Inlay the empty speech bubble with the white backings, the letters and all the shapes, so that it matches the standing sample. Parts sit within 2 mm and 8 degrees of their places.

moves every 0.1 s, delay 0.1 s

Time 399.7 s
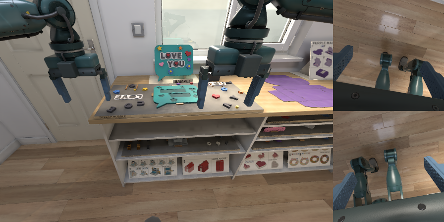C535 R536544318499600501600501508110e602503286 L440553337500600500600500509110e395509278 E495535

hold
B503499501
B509497502
B519495504
B529492505
B538490507
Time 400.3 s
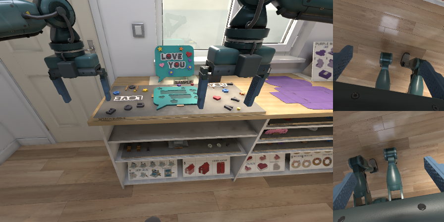C535 R536544318499600501600501508110e602503284 L440553337500600500600500509110e395509277 E495535

B546488509
B553486511
B559484512
B564483513
B567482514
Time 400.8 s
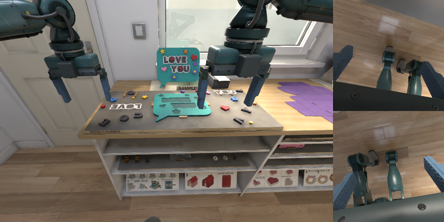C535 R536544318499600501600501508110e601503282 L440553337500600500600500509110e395509275 E495535

B568482514
B568482514
B567482513
B565483513
B561484512
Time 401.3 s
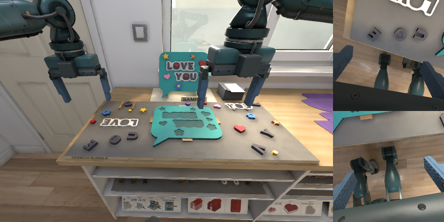C535 R536544318499600501600501508110e601503282 L440553337500600500600500509110e395509275 E495535

B555486512
B548487510
B541489508
B533491506
B524493505
